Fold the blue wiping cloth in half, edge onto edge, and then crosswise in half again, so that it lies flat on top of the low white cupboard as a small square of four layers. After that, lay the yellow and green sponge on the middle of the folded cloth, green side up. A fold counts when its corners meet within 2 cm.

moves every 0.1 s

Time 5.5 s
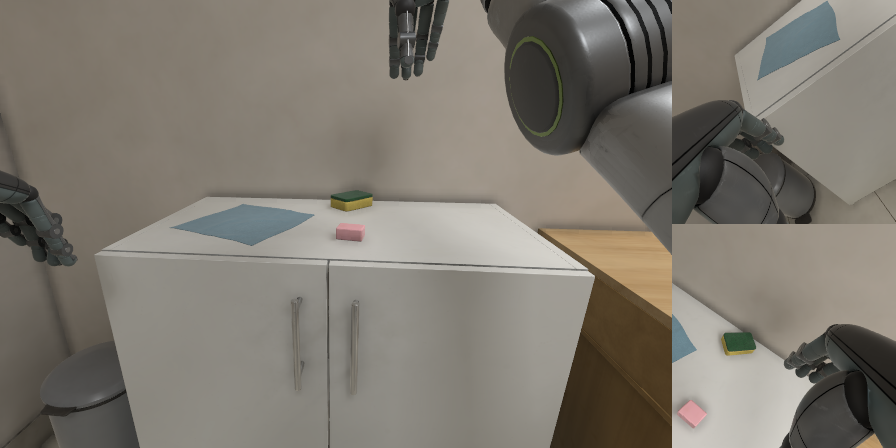C518 R522480386500600500510500599114t518487647i525624648m505625649r485625645l467623622e544490310 L405543333500600500490500401114t518513647i525376648m505376649r485375645l467377622e357485234 E505518

R501499498 L501499499
Lm500502500
Li498500500m500523498r500512501l500503502
Li495500500m500552482r500549492l502526508
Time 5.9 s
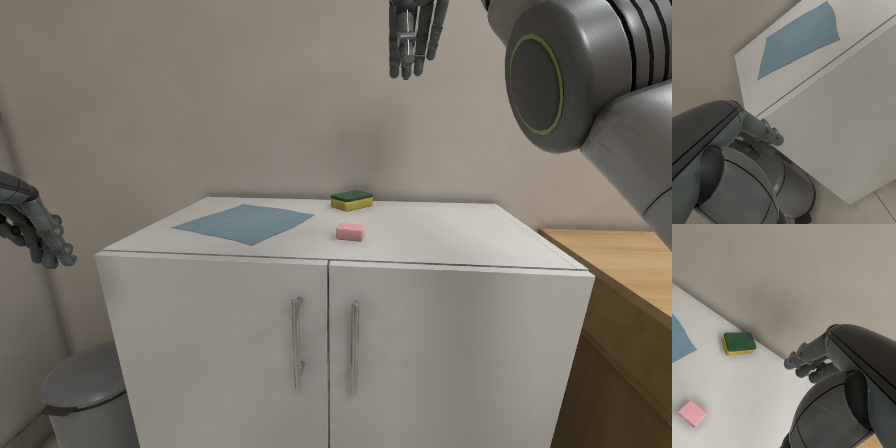C518 R522480386500600500510500599114t518487647i525624648m505625649r485625645l467623622e544489310 L405543333500600500490500401110t518513647i524376648m505393648r485385646l467380624e357485234 E505518

L500499499i494500499m502563455r502569465l507563495
Lm503543450r503556438l509570461
Lm502517466r503524447l506543446
Ll501510460
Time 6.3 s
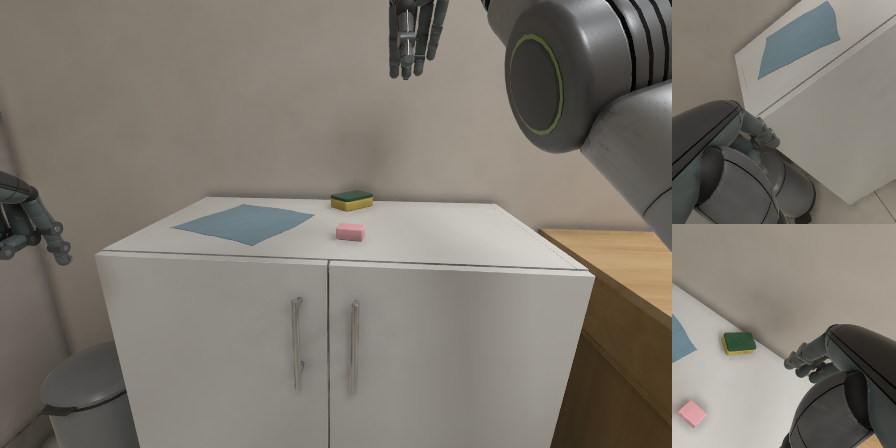C518 R522480386500600500510500599114t518487647i525624648m505625649r485625645l467623622e544489310 L405543333500600500490500401083t518513647i519376647m507448594r488452583l475456582e357485234 E505518

Lm500501493l500499485
R501500499 Lm500500495r500500498l500498495
Ll501499497
R501497498e499498501 L501496499
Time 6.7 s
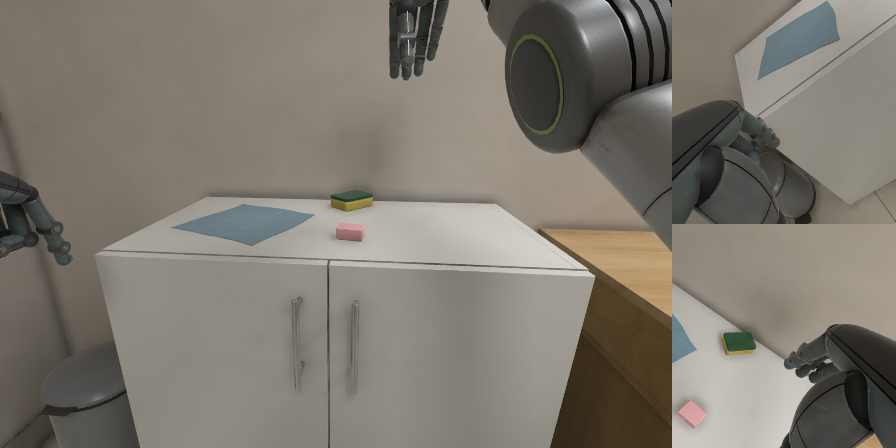C518 R522480386500600500510500599114t518487647i525624648m505625649r485625645l467623622e544489310 L405543333500600500490500401083t518513647i519376647m507448589r488452579l475453572e357485234 E505518

R501492498e499494501 L501491499l500500498e501492501
R501486498e500488501 L501485498e501486501
R501480498e499481500 L501479498e500480501
R501474498e499474498 L501474498e501475501
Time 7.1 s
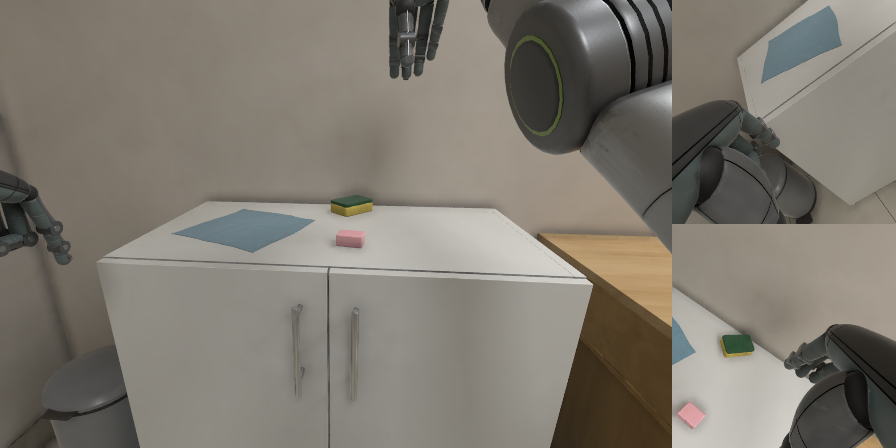C518 R524479387500600500509500600114t518487647i525624648m505625649r485625645l467623622e546490311 L407542333500600500491500400083t518513647i519376647m507448589r488452579l474453571e360485233 E505518

R501468498e497464493 L501468499e503470500
R501465499e495457488 L500465499e504467500
R501465498e495458489 L500464499e504467500
R501467498e497464493 L500467499e502468501
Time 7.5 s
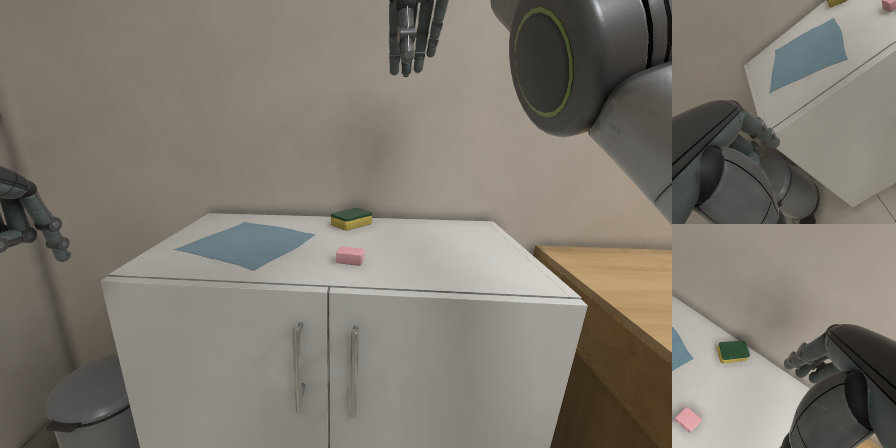C518 R524478393500600500510500600114t518487647i525624648m505625649r485625645l467623622e545487314 L407541340500600500490500401083t518513647i519376647m507448589r488452579l474453571e360485240 E505518

R501469498e499469498 L501469499e502469501
R502470499e499470499 L501470499e501470501
R502469499e498468497 L501469499e501470501
R501470498e500472501 L501470499e500471502
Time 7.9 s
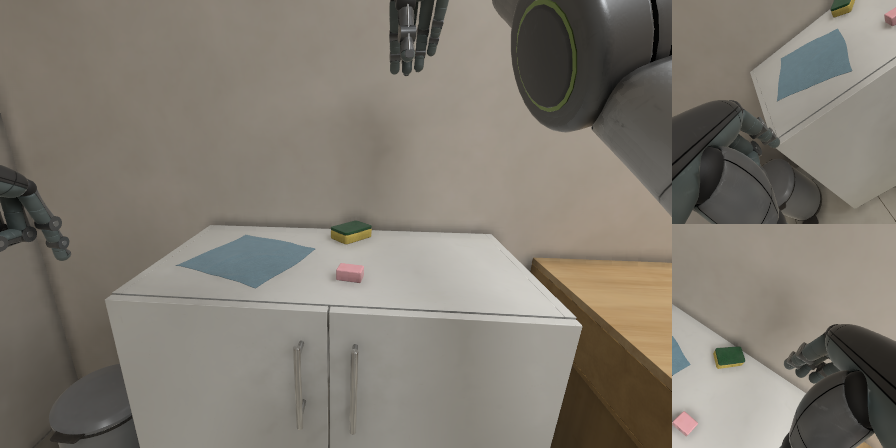C518 R525481386500600500509500600114t518487647i525624648m505625649r485625645l467623622e546489307 L408543333500600500490500400083t518513647i519376647m507448589r488452579l474453571e362488232 E505518

R501470498e499472501 L501469499e500470502
R501470498e499471500 L501469499e501469502
R501471499e500472501 L501470499e500470502
R501470498e500472501 L501470498e500470502
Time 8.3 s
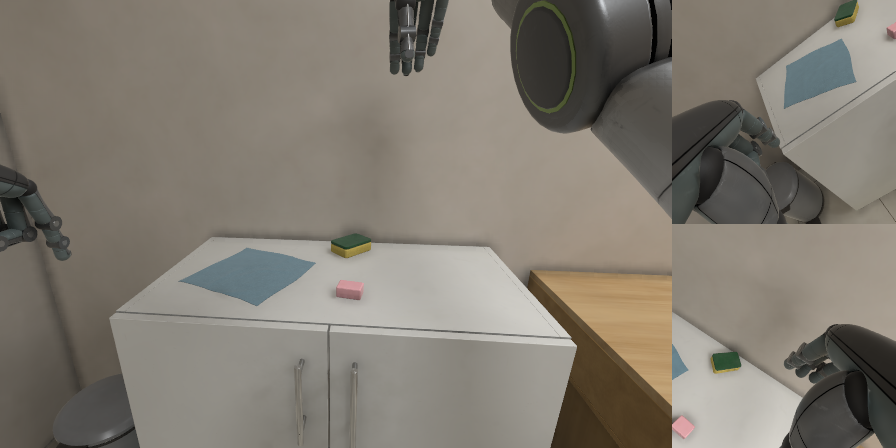C518 R525479390500600500509500600114t518487647i525624648m505625649r485625645l467623622e546487311 L408541336500600500491500400083t518513647i519376647m507448589r488452579l474453571e362486236 E505518

R501470498e500472501 L501469498e500470502
R501470498e499471500 L501469499e501469502
R501469498e498467496 L500468499e502469501
R502469498e498468497 L500469499e502469501
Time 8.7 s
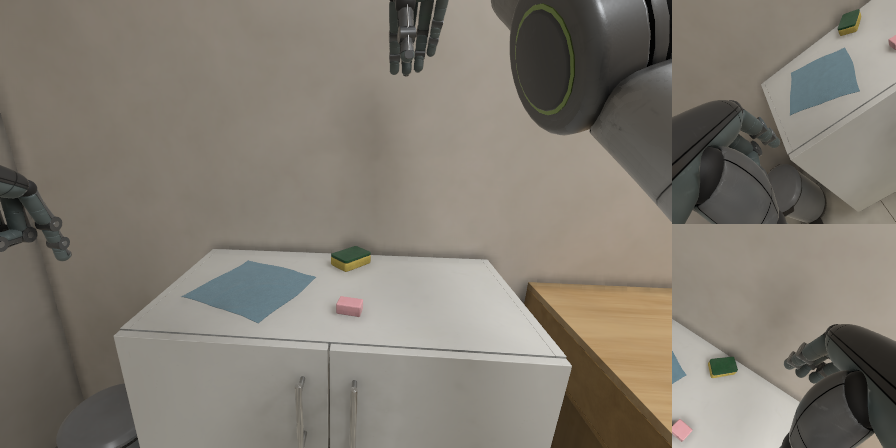C519 R526480389500600500509500600114t518487647i525624648m505625649r485625645l467623622e547488310 L409542335500600500490500400083t518513647i519376647m507448589r488452579l474453571e363487235 E505518

R501470498e499471500 L501470498e501470502
R501470498e499471500 L501469498e501469502
R501470498e499470500 L501469499e501469501
R502471498e500472501 L501469499e501470502
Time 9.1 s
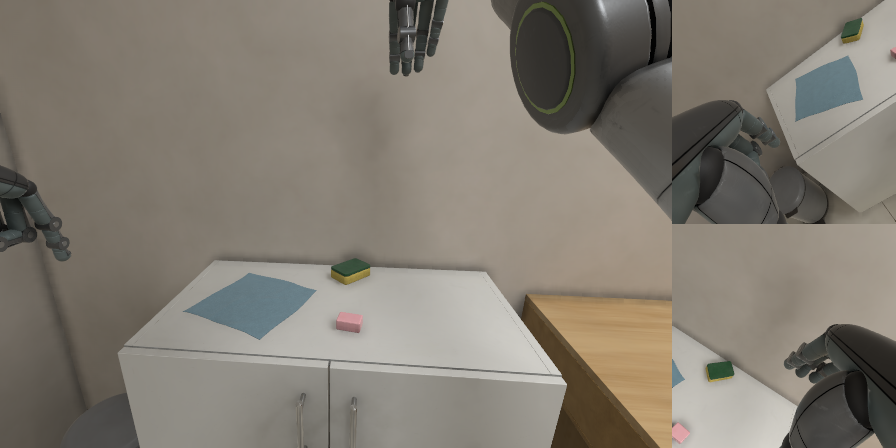C517 R526478391500600500510500599114t518487647i525624648m505625649r485625645l467623622e546486311 L409541338500600500490500401083t518513647i519376647m507448589r488452579l474453571e361485238 E505518

R502470497e500472501 L501470499e501470502
R502473497e501478506 L501472498e499472503
R501477498e503485512 L501476499e497474504
R501483498e503490511 L501482499e497480504
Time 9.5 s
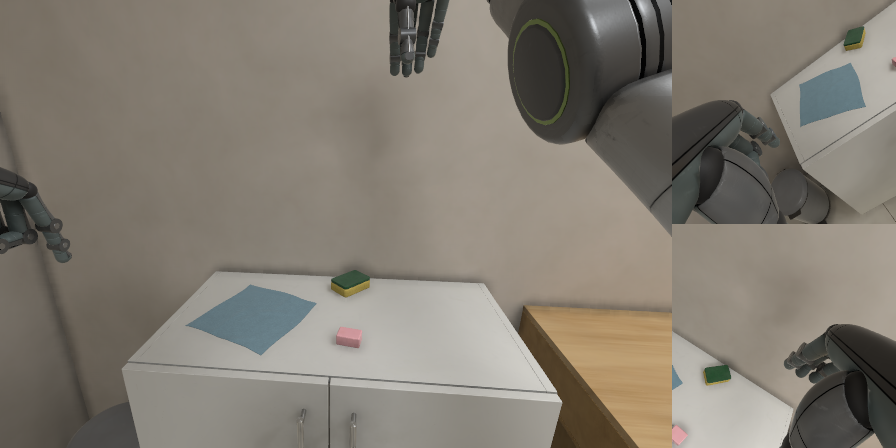C518 R525480391500600500510500600114t518487647i525624648m505625649r485625645l467623622e547490313 L409543337500600500490500400083t518513647i519376647m507448589r488452579l474453571e361487237 E505518

R501489499e501493506 L501488499
Re500495501
hold
hold
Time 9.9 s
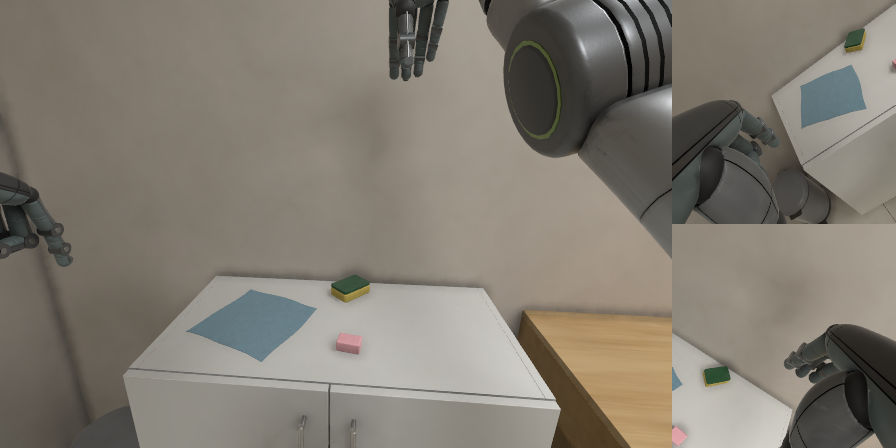C517 R526479390500600500511500599114t518487647i525624648m505625649r485625645l467623622e548489314 L409542338500600500489500401083t518513647i519376647m507448589r488452579l474453571e360484239 E505518

hold
hold
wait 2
R501497497 L500496498
R501493497e499493499 L500492498e501493501
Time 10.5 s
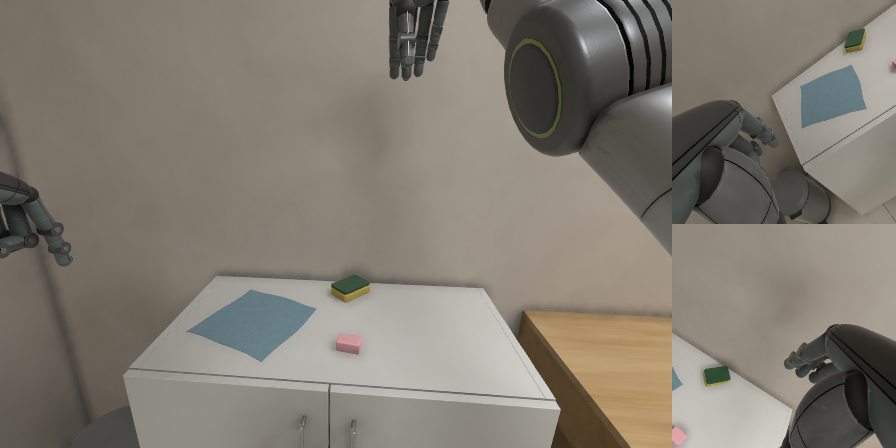C517 R526479390500600500511500599114t518487647i525624648m505625649r485625645l467623622e548489314 L409542338500600500489500401083t518513647i519376647m507448589r488452579l474453571e360484239 E505518

R501487497e499487499 L500486498e501487502
R502481498e500482501 L501480499e501479502
R502475499e499474499 L501474499e502474502
R502469499e497465494 L501469499e503469501
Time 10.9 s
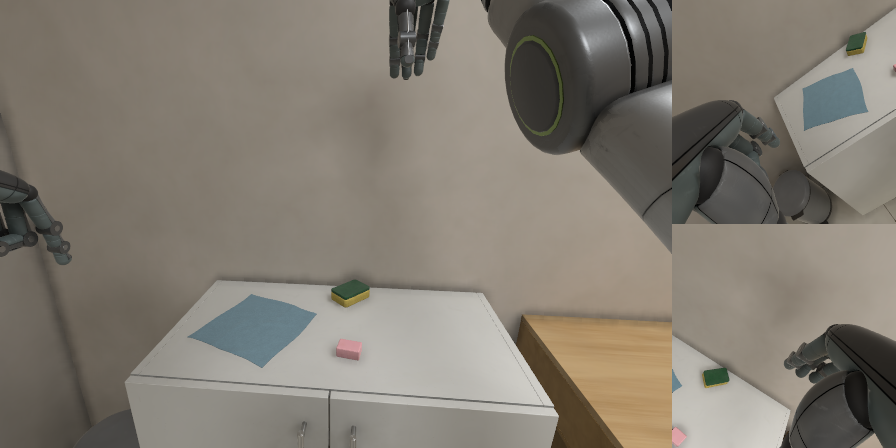C518 R526480389500600500509500600114t518487647i525624648m505625649r485625645l467623622e549490313 L410542335500600500490500400083t518513647i519376647m507448589r488452579l474453571e362485235 E505518

R501464498e494455486 L501463498e505466500
R501465497e496459490 L501465498e504467500
R501466497e496461491 L501465498e503467500
R502468498e498467497 L501468498e502469501
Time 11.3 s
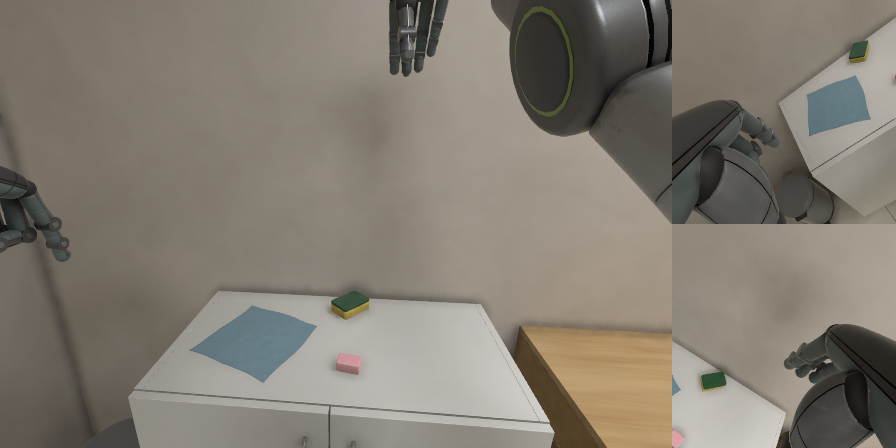C518 R527478389500600500509500600114t518487647i525624648m505625649r485625645l467623622e549486310 L411541335500600500490500400083t518513647i519376647m507448589r488452579l474453571e364484235 E505518

R502470499e499469499 L501469499e501469502
R502469498e499469499 L501469499e501469502
R501469497e498468498 L501469499e501469502
R501470497e499471501 L501469498e501470502
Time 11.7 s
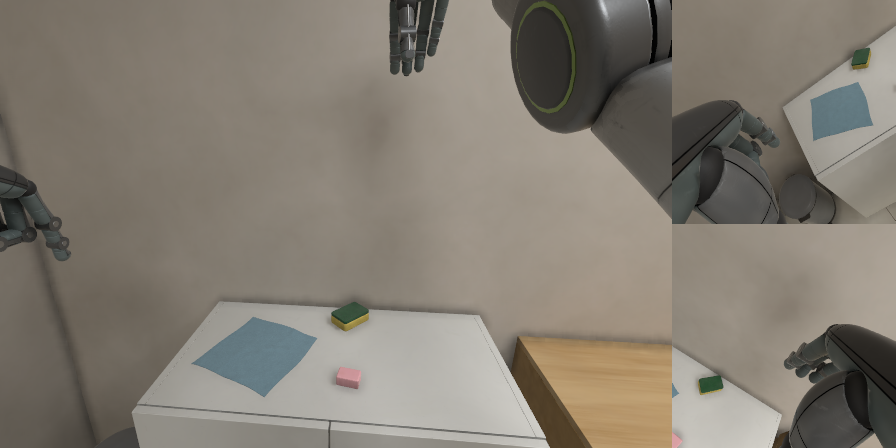C518 R523476387500600500509500600114t518487647i525624648m505625649r485625645l467623622e544484308 L406539333500600500491500400083t518513647i519376647m507448589r488452579l474453571e360482233 E505518

R501470497e499471500 L501469498e501469502
R501470498e499470499 L501469498e501469502
R502470498e498468498 L501469499e501469502
R502471497e499471501 L501470499e501470502
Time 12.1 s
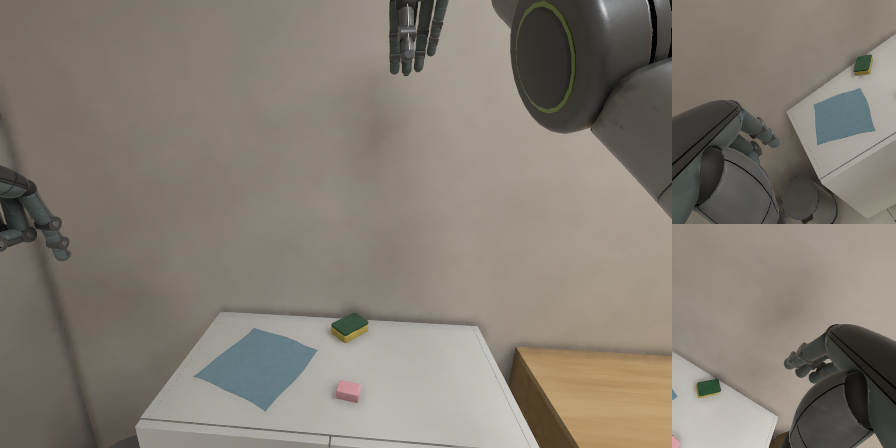C518 R529480389500600500509500600114t518487647i525624648m505625649r485625645l467623622e551488309 L413543335500600500490500400083t518513647i519376647m507448589r488452579l474453571e366486234 E505518

R502471497e499471499 L501470498e501470502
R502471497e499471499 L501470498e501470502
R502471498e499470499 L501470498e501470502
R501470497e498469499 L501469498e501469502
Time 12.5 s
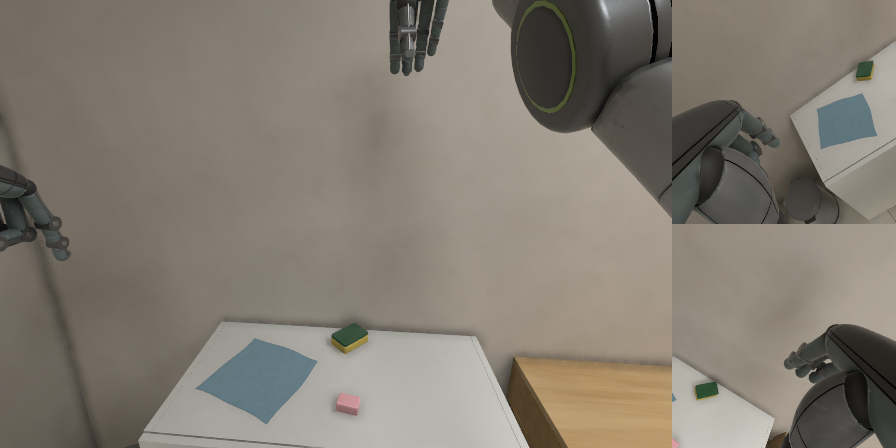C518 R525479390500600500509500600114t518487647i525624648m505625649r485625645l467623622e546486311 L409541336500600500490500400083t518513647i519376647m507448589r488452579l474453571e362485236 E505518

R501470497e499471500 L501469498e501469502
R501470497e499469499 L501469498e501469502
R502471497e499472501 L501470498e501470502
R502472498e500473501 L501471499e501470502
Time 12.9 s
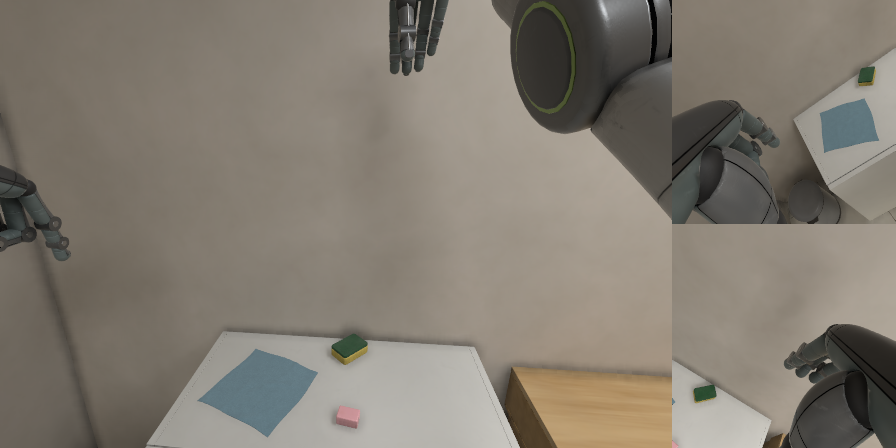C518 R525479391500600500509500600114t518487647i525624648m505625649r485625645l467623622e547485311 L409542336500600500491500400083t518513647i519376647m507448589r488452579l474453571e362484235 E505518

R502473498e501477505 L501472499e500471503
R502477498e503485512 L501476499e497473504
R502482497e503489511 L501481498e497478504
R501489498e501493507 L501487498e499485503
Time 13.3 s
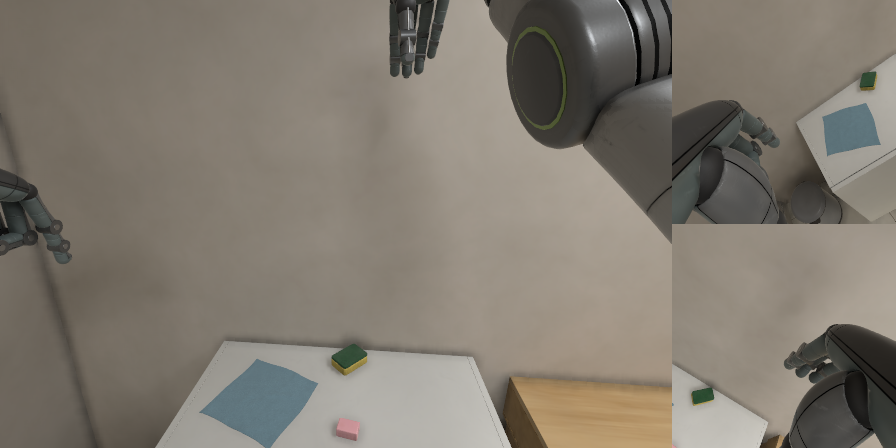C518 R527479390500600500511500599114t518487647i525624648m505625649r485625645l467623622e548489313 L409542338500600500489500401083t518513647i519376647m507448589r488452579l474453571e360485239 E505518

hold
R501497497
hold
hold
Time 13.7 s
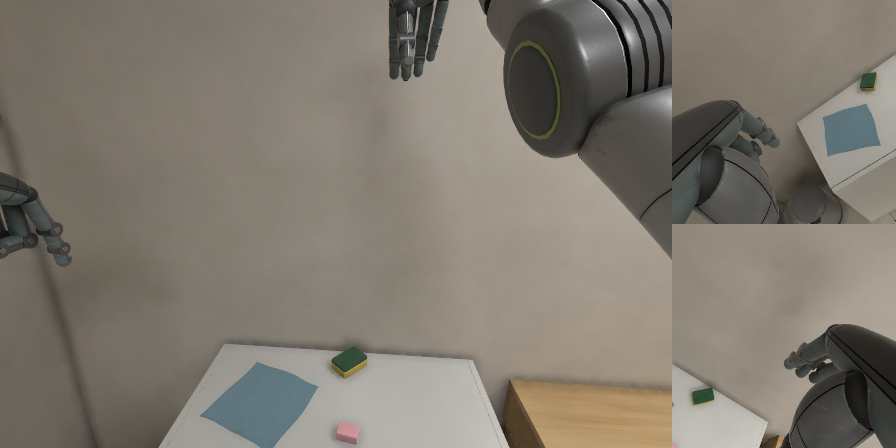C518 R526482388500600500510500599114t518487647i525624648m505625649r485625645l467623622e548492312 L409545334500600500490500401083t518513647i519376647m507448589r488452579l474453571e361488235 E505518

hold
hold
hold
hold
E503512
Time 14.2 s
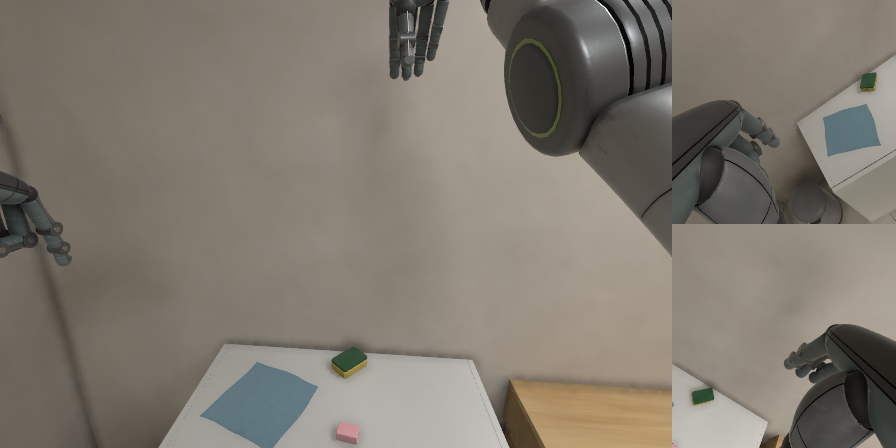C518 R526482388500600500510500599114t518487647i525624648m505625649r485625645l467623622e548492312 L409545334500600500490500401083t518513647i519376647m507448589r488452579l474453571e361487235 E505518

E510539
E519570
E525591
E525591
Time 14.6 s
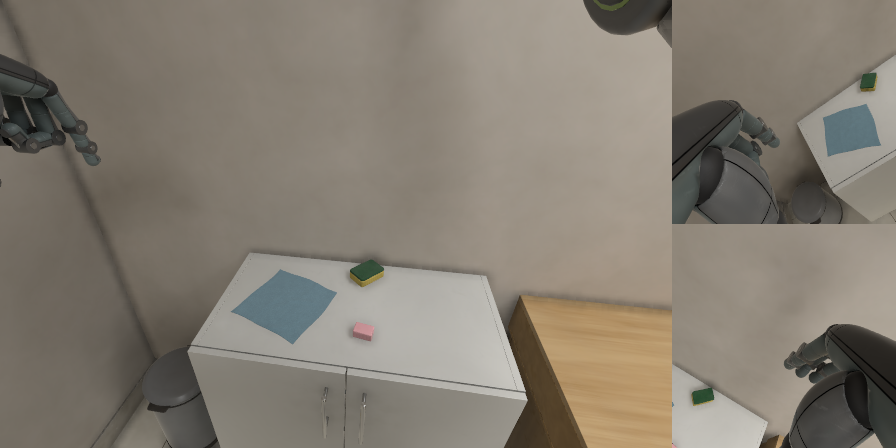C531 R534479386500600500516500599114t518487647i525624648m505625649r485625645l467623622e552489309 L414542340500600500484500401083t518513647i519376647m507448589r488452579l474453571e360485243 E510534

E518568
hold
hold
hold
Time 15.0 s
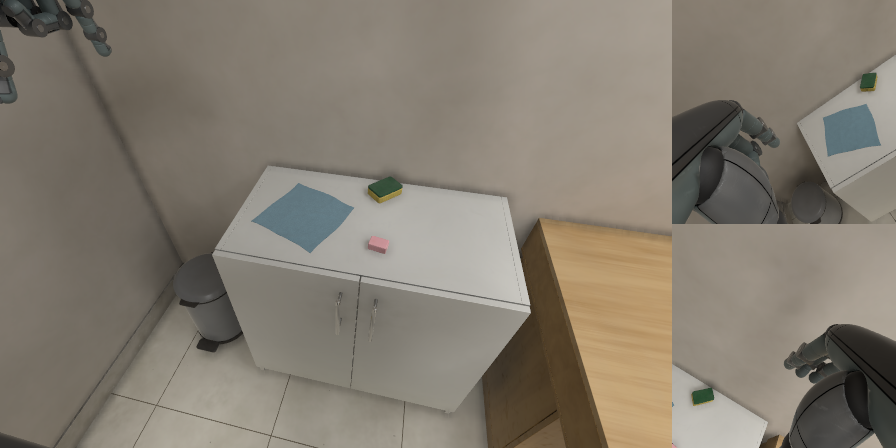C545 R545471386500600500523500597114t518487647i525624648m505625649r485625645l467623622e557481308 L422534348500600500477500403083t518513647i519376647m507448589r488452579l474453571e362476256 E513544

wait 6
L500499499
L500499500501501500500
L499499502
L499498503501501499500
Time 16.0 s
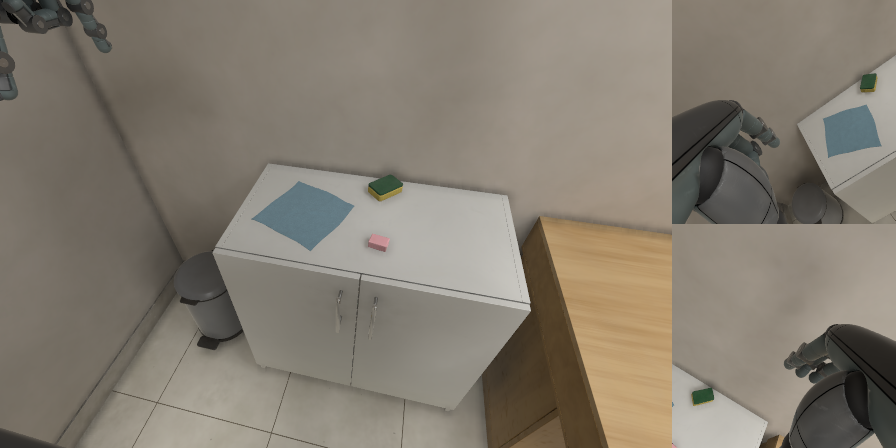C545 R545471386500600500523500597114t518487647i525624648m505625649r485625645l467623622e557481308 L422534349500600500476500403083t518513647i519376647m507448589r488452579l474453571e361477256 E513545

L498498505502502499500
L497498506502502498500
L496498508503503498500
L495498509503503498500
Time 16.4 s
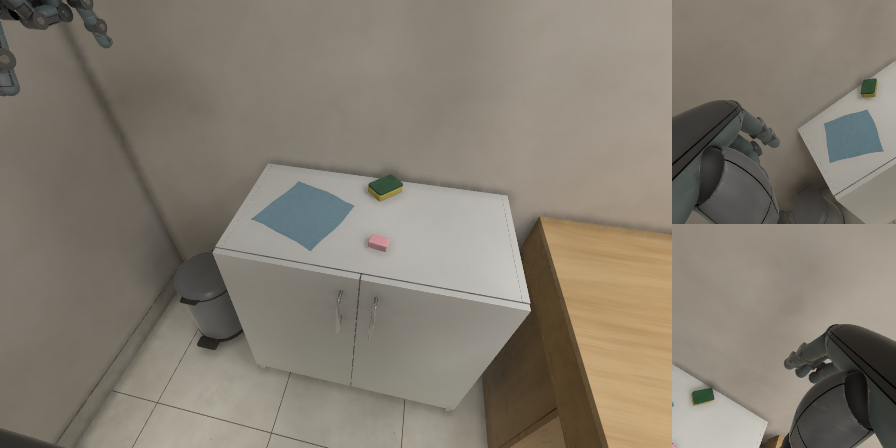C545 R545471386500600500523500597114t518487647i525624648m505625649r485625645l467623622e557481308 L421533351502600502474503403083t518513647i519376647m507448589r488452579l474453571e358480258 E513545

L495498511503504498500
L494499512503504497500
L494499514504504497500
L493500515504504497500
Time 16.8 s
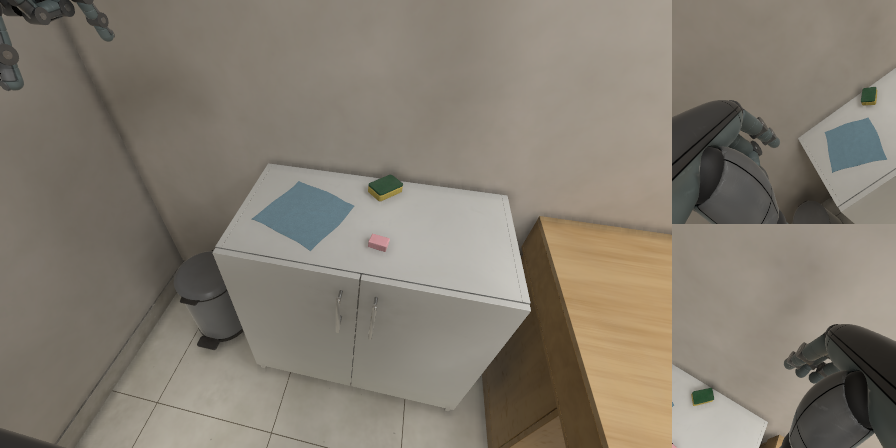C545 R545471386500600500523500597114t518487647i525624648m505625649r485625645l467623622e557481308 L419533357505600506470507405083t518513647i519376647m507448589r488452579l474453571e354485262 E513545

L491500517505504497500
L490501518505504497500
L490502519505504496500
L489503520505504496500
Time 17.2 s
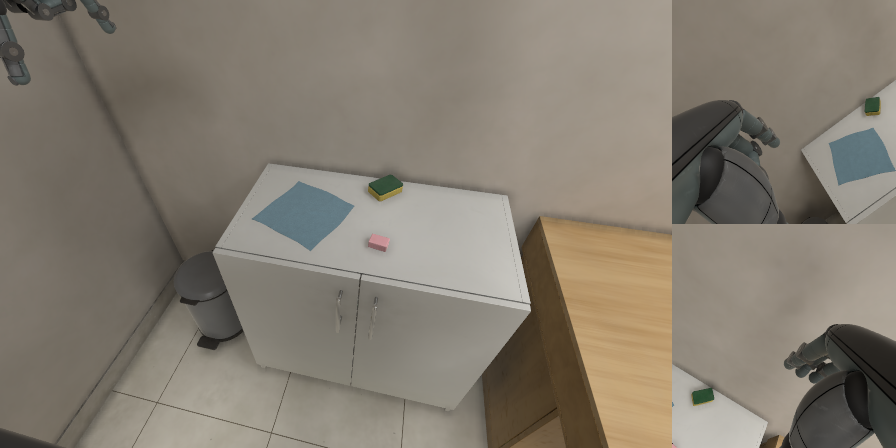C545 R545471386500600500523500597114t518487647i525624648m505625649r485625645l467623622e557481308 L417534363510599510466513407083t518513647i519376647m507448589r488452579l474453571e349493266 E513545

L488504522506505496500
L488506523506505496500
L487508524506504496500
L486510525506504496500
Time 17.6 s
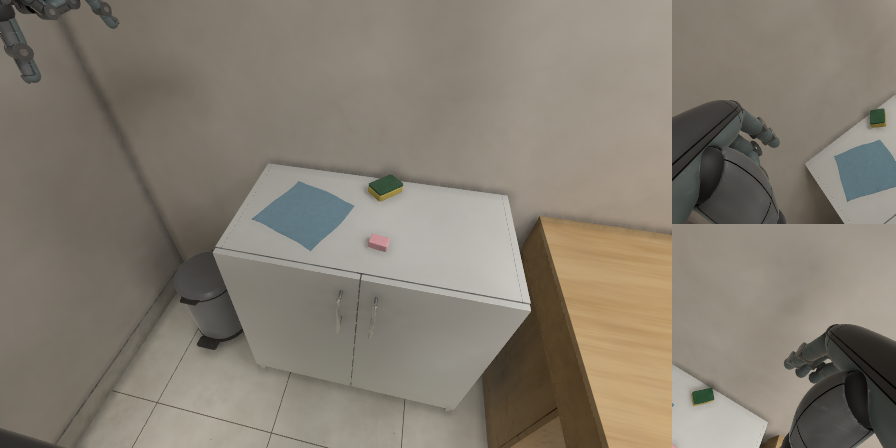C545 R544471387500600500522500598114t518487647i525624648m505625649r485625645l467623622e557481309 L412536372515598516463520409083t518513647i519376647m507448589r488452579l474453571e344504272 E513545

L486511526506504496500
L485513527506504496500e487545521
L485516527506503496500e488548522
L486519528506503496500
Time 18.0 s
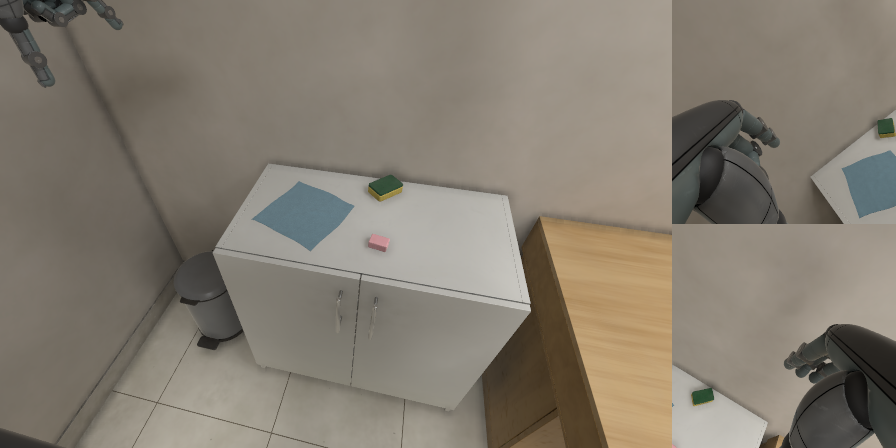C545 R545471386500600500523500597114t518487647i525624648m505625649r485625645l467623622e558481308 L409540381520596521459528413083t518513647i519376647m507448589r488452579l474453571e340516279 E513545

L486522528506503496500
L487524529506503496500
L487527529506502496500
L489529529506502496500
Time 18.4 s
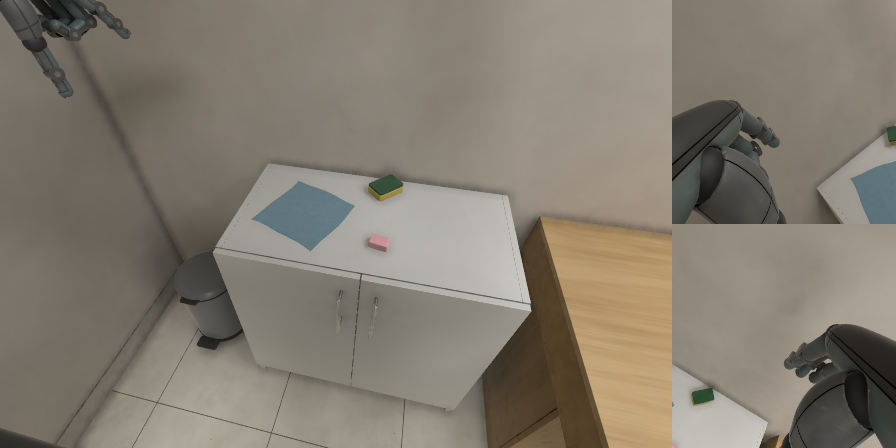C545 R544471387500600500522500598114t518487647i525624648m505625649r485625645l467623622e557481309 L403548391526593526459535416083t518513647i519376647m507448589r488452579l474453571e338532285 E513545

L490532530506501496500
L492535530505501496500
L493539530505501496500
L495541529504501497500
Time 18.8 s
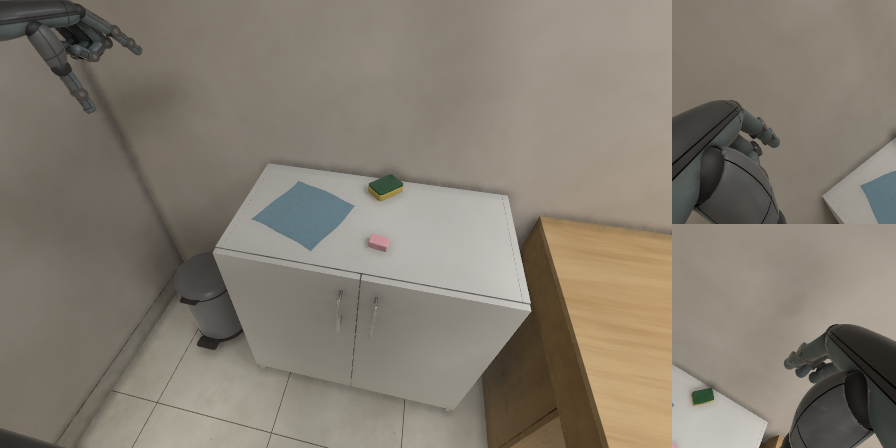C545 R544471387500600500522500598114t518487647i525624648m505625649r485625645l467623622e557481309 L401559401530590530459541418083t518513647i519376647m507448589r488452579l474453571e338549292 E513545

L498544529504501497500
L501546528503501497500
L503548527503501497500
L506550526
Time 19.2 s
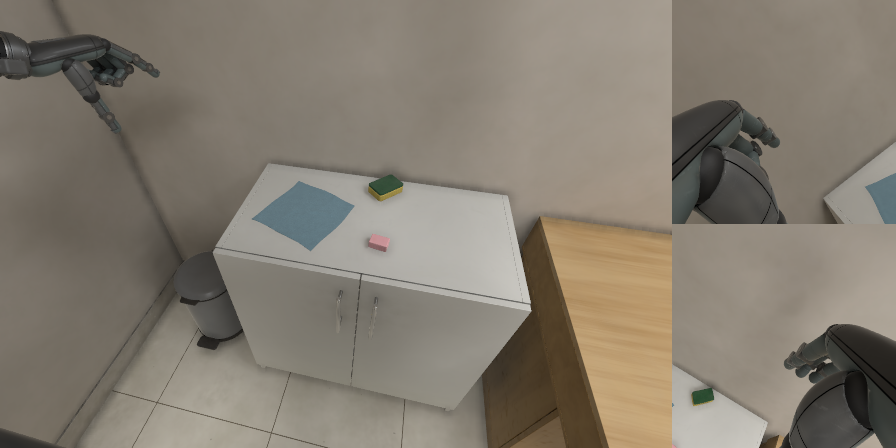C545 R544471387500600500522500598114t518487647i525624648m505625649r485625645l467623622e557481309 L400572410534589532460544420083t518513647i519376647m507448589r488452579l474453571e342567299 E513545

L508552524502501498500
L511552524
L512549525501501501500
L514544528501501504500
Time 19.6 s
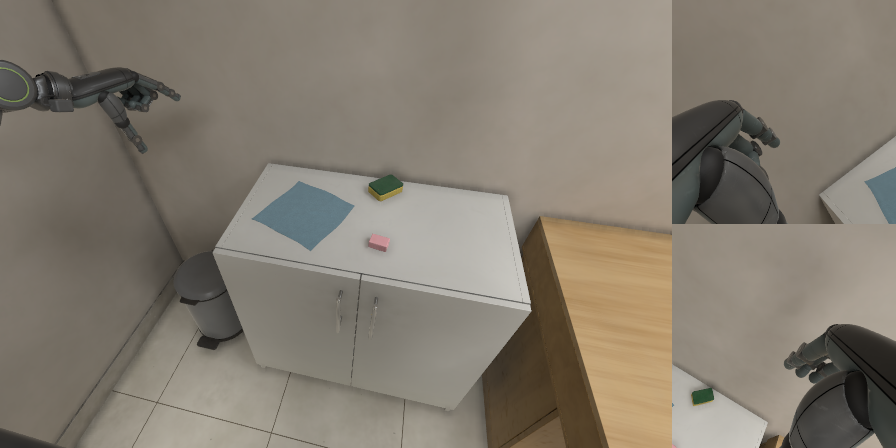C545 R544471387500600500522500598114t518487647i525624648m505625649r485625645l467623622e557481309 L403590419535588533459546421083t518513647i519376647m507448589r488452579l474453571e350583305 E513545

L516539531500502506500
L520534532499504508500
L524532531498505509500
L529530529497506510500
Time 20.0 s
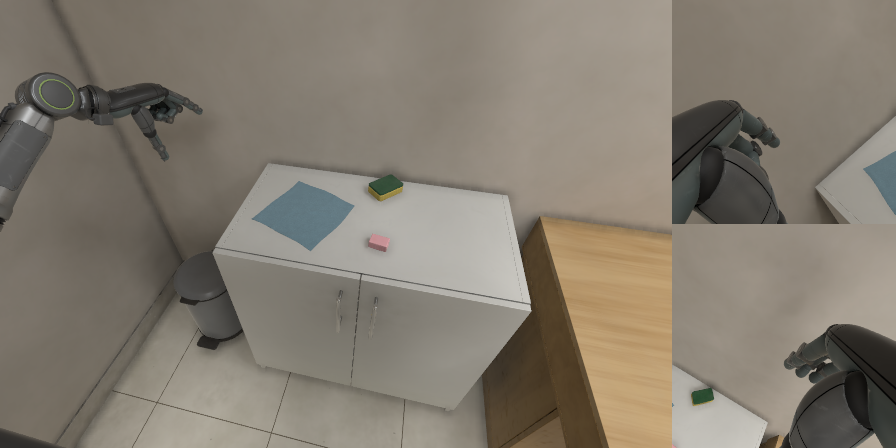C545 R544471387500600500522500598114t518487647i525624648m505625649r485625645l467623622e557481309 L409602430530591530452542423083t518513647i519376647m507448589r488452579l474453571e362594315 E513545

L534529527496507510500
L538527524496508510500
L542525520495509510500
L545523516495510509500
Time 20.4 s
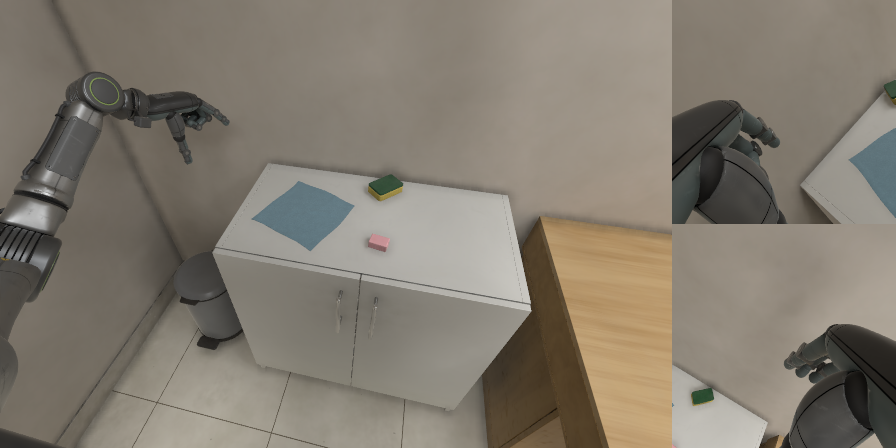C545 R544471387500600500522500598114t518487647i525624648m505625649r485625645l467623622e557481309 L420612437523595523442532425083t518513647i519376647m507448589r488452579l474453571e378598327 E513545

L548521513495510509500
L549520510495511509500
L550517507495511508500
L549515505495512508500
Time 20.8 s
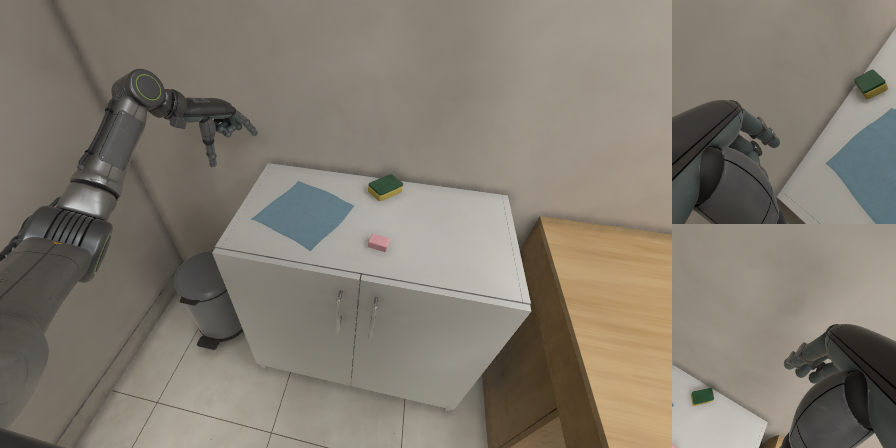C545 R544471387500600500522500598114t518487647i525624648m505625649r485625645l467623622e557481309 L434619440516597515431522431083t518513647i519376647m507448589r488452579l474453571e393599337 E513545

L548513502495512508500
L547511500495512508500
L545509497495511507500
L543507496496511506500
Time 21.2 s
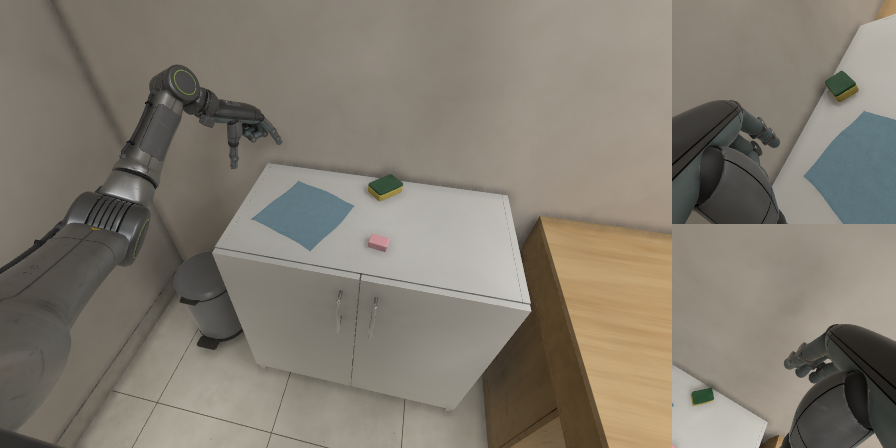C545 R544471387500600500522500598114t518487647i525624648m505625649r485625645l467623622e557481309 L448623441510599508421513440083t518513647i519376647m507448589r488452579l474453571e407597343 E513545

L540506495496511506500
L537505494497510506500
L534503494497509505500
L531502493497508504500
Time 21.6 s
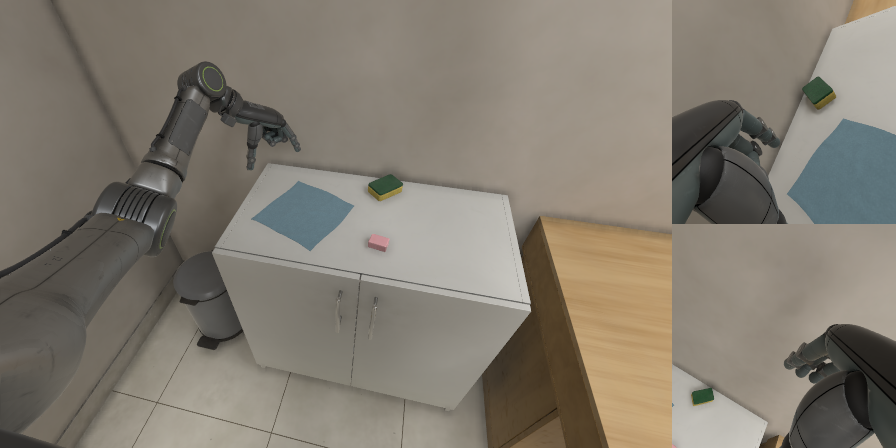C545 R544471387500600500522500598114t518487647i525624648m505625649r485625645l467623622e556481309 L459625439505600503414506449083t518513647i519376647m507448589r488452579l474453571e417595347 E513545

L527501493497507504500
L522501494498506504500
L519500494498505503500
L514500495499504502500
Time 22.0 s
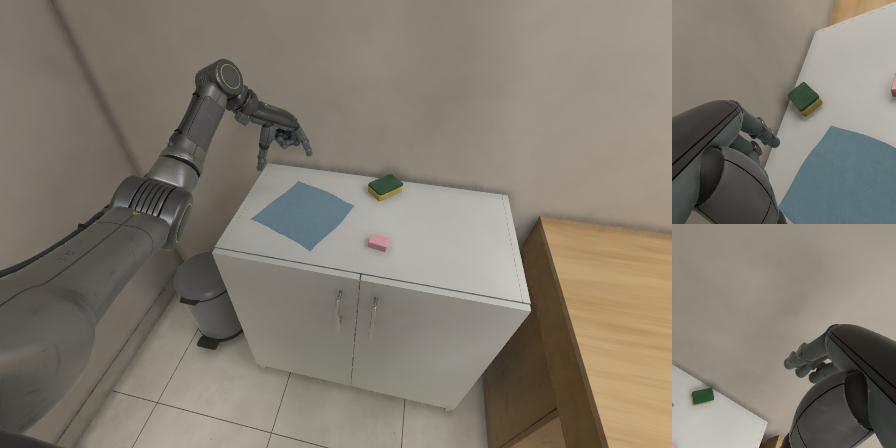C545 R544471387500600500522500598114t518487647i525624648m505625649r485625645l467623622e556481309 L466626438501600500411501454083t518513647i519376647m507448589r488452579l474453571e424593349 E513545

L511499496499503501500
hold
L504498497
hold
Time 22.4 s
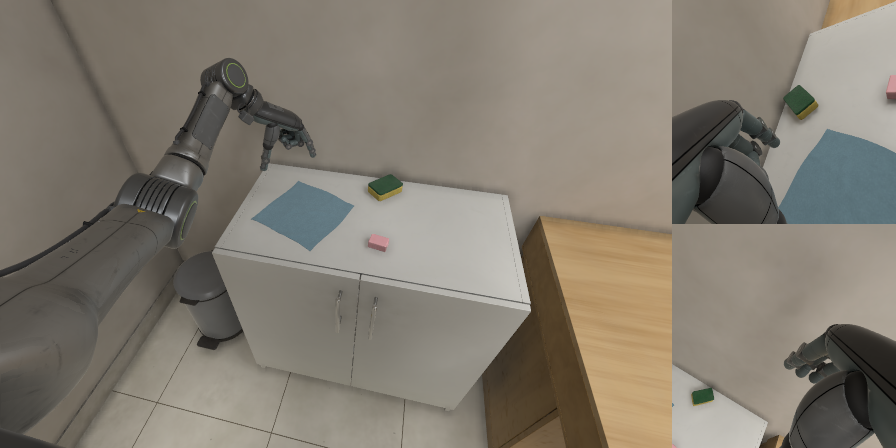C545 R543471387500600500522500598114t518487647i525624648m505625649r485625645l467623622e556481309 L468626437500600500410500456083t518513647i519376647m507448589r488452579l474453571e426592350 E513545

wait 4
L501498497
L501497497
hold
hold
L501498498
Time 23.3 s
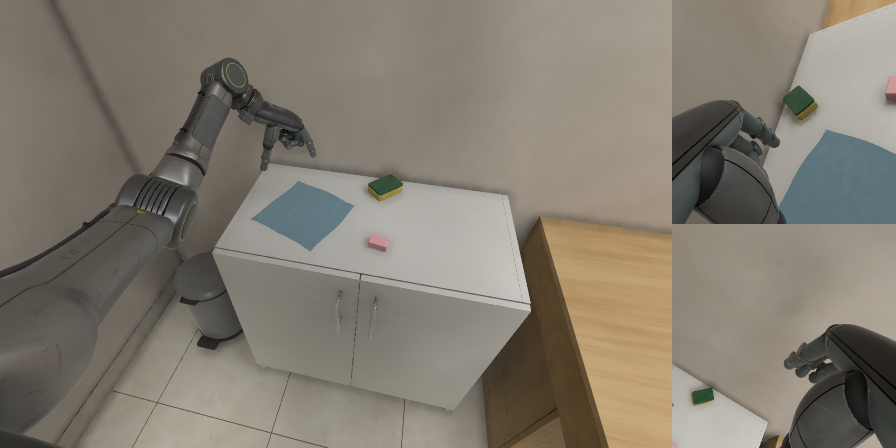C545 R543471387500600500522500598114t518487647i525624648m505625649r485625645l467623622e556481309 L468625437500600500410500456083t518513647i519376647m507448589r488452579l474453571e426593350 E513545

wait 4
L503500498t500497501i499502501
L505502498500498500500t500498501i499505502
L509505497500495501500t500496501
L512508497500492501500t500495501i500507502m500500499
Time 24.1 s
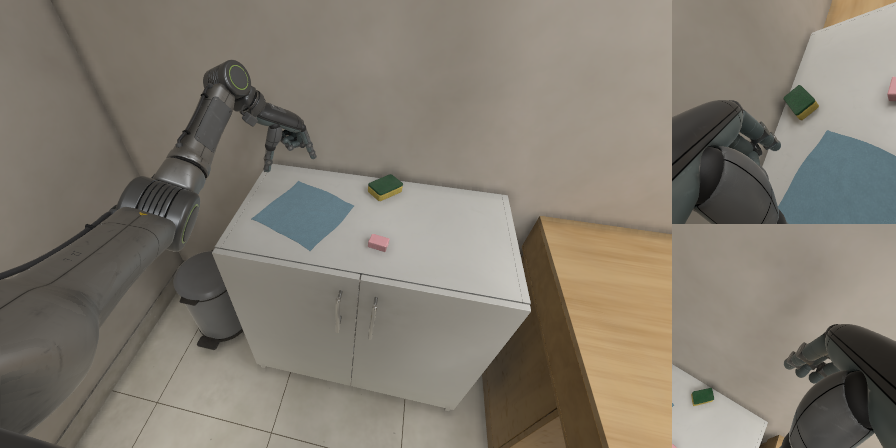C545 R543471387500600500522500598114t518487647i525624648m505625649r485625645l467623622e556481309 L469627437500600500411500454077t518509648i518381649m507448589r488452579l474453571e427594349 E513545

L514510497500491501500t500483503i501518503m500500497r500500497l501500498
L516512498500490500500t500498500i500501500m500501500r500500499l501500500
L517513498501489500500t500499499i500498498m500500501r500500501
L517514498501489500500i500495498l500500501
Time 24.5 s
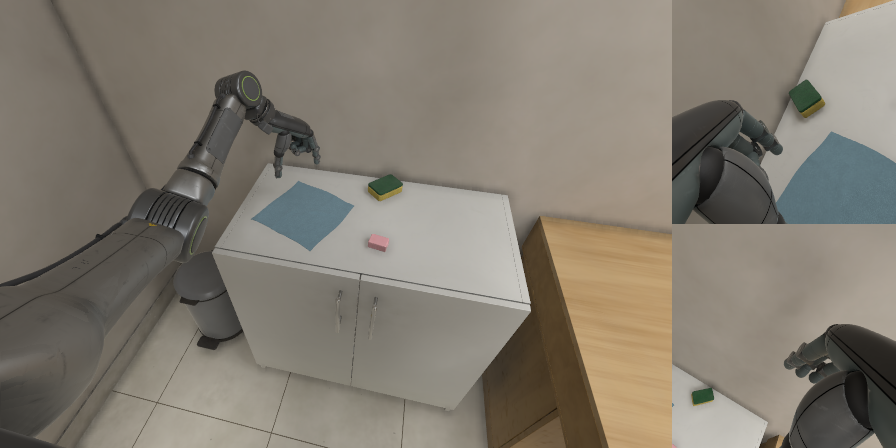C545 R544471387500600500522500598114t518487647i525624648m505625649r485625645l467623622e556481309 L474631437500600499417500444067t518502649i518387650m507448588r488452578l475453571e429598347 E513545

L517513497501489500500t500499499i500501499
L518513497500489500500t500497500i500504500
L517513497500489500500t500496500i500504500
L518513498500489500500t500495500i500504500
